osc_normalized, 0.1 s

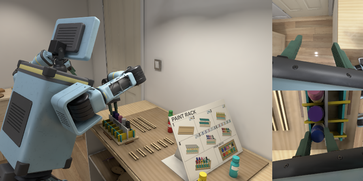R 429 -31 114, -2 -21 -98, -100 9 0, 30. L 414 396 339, 57 0 -82, -41 -86 -29, 70. Base. Camera -354 -932 651, 71 63 -30, 66 -75 -1

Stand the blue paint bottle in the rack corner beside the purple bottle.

[0.000, 0.000, 0.000, 0.000, 0.000, 0.000, 0.34, 0.000, 0.000, 0.000, 0.000, 0.000, 0.000, -0.28, 0.000, 0.000, 0.000]
